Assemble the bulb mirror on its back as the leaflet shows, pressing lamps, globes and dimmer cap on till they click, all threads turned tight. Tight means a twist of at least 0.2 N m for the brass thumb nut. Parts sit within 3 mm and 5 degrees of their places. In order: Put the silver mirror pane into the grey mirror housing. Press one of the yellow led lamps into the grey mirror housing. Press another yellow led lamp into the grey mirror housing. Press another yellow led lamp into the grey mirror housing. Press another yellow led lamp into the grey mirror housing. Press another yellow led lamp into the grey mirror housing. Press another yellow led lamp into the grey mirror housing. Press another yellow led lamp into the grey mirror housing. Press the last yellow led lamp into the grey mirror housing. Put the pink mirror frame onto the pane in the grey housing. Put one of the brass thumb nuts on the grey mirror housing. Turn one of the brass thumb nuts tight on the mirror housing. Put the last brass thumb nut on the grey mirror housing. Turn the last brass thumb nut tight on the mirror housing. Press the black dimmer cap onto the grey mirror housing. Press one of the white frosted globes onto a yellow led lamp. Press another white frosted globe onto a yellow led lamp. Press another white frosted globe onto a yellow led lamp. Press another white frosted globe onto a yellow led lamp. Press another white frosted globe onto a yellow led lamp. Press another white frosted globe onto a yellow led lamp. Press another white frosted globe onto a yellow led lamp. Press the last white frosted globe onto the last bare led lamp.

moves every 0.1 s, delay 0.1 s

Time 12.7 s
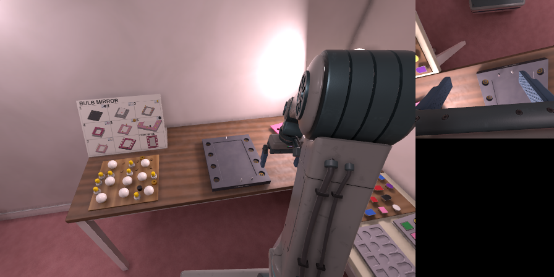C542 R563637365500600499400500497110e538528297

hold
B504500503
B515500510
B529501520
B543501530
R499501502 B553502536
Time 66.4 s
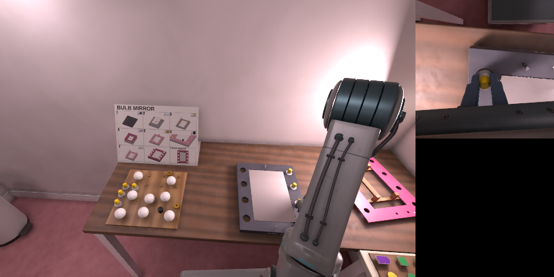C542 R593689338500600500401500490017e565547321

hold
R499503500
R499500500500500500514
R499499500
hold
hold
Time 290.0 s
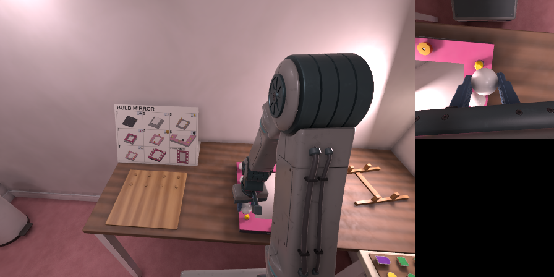C542 R536671341500600500400500490039e533532306

hold
hold
R499510500
R499520500
R499522501
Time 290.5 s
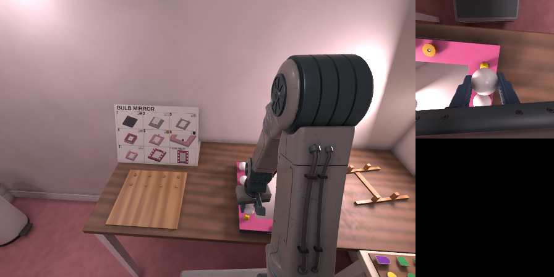C542 R537674341500600500400500490039e534532307

R500518501
R500514500
R500513500
R500512500
R499512500
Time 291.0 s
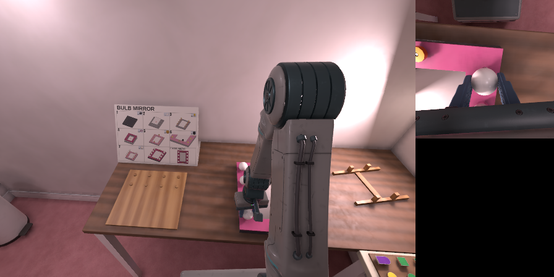C542 R537683341500600500400500490039e535538317

R499512500
R499511500
R500510499
hold
R499504499
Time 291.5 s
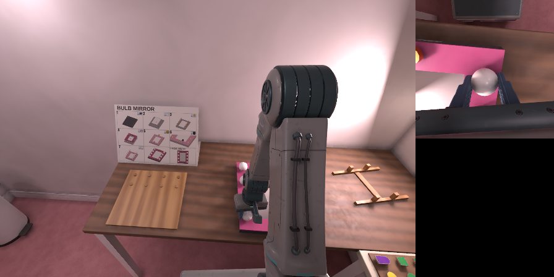C542 R537686342500600500401500490039e535541321

R499499499
R499497499
hold
hold
R499497499499500500515
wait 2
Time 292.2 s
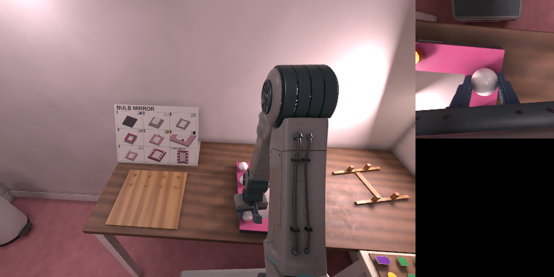C542 R537685341500600500401500490041e535541320

hold
R501498500
R500482500
R498465500500500500514
R491457500
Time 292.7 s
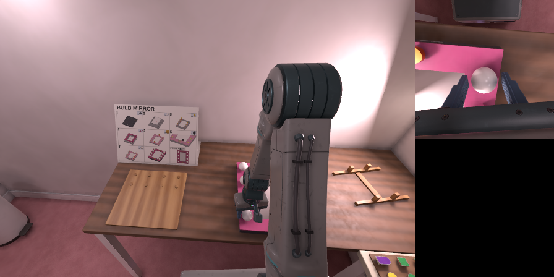C542 R537682341500600499401500490054e535538316

R483456501500500500530
R476456502
R471457502500500500520
R470458502
R472460502
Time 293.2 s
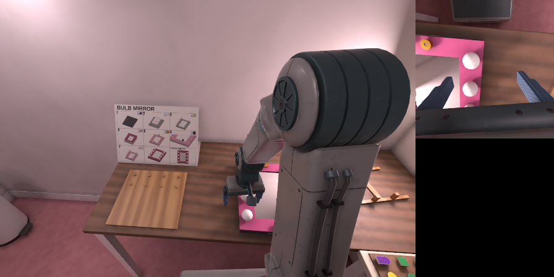C542 R527658342501600500401501490109e531526292

R483475501
R494492500
hold
hold
R500500500
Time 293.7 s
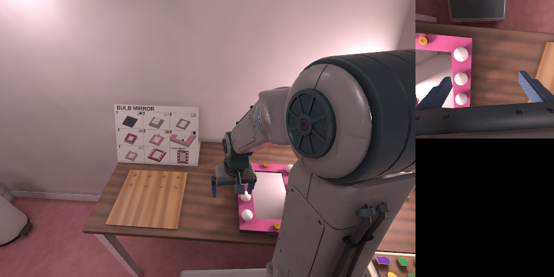C542 R519647342501600500401501490109e531524283

hold
hold
hold
hold
hold
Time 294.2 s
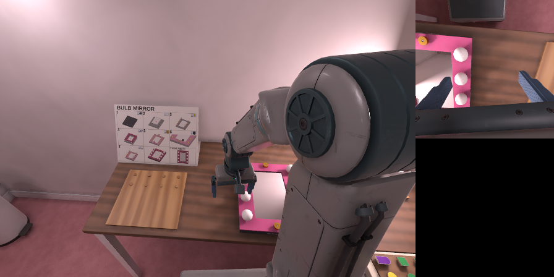C542 R519647342501600500401501490109e531524283

hold
hold
hold
hold
hold
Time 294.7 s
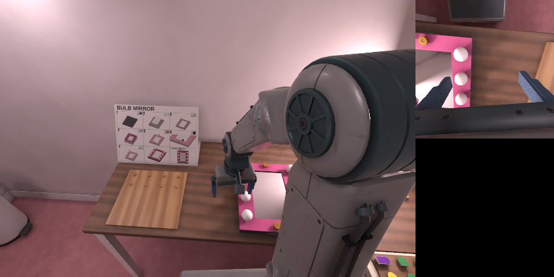C542 R519647342501600500401501490109e531524283

done
